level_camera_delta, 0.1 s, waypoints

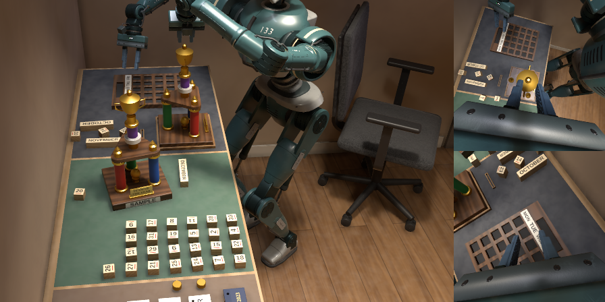R -336 1067 1948, -9 88 -46, -98 1 19, 38. L -103 807 1674, -6 87 49, 99 0 13, 27. Base. Camera 1202, 2 60 80, 100 -4 0

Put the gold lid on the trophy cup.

R500499499500500500500 L540470440500499499500 B500500500
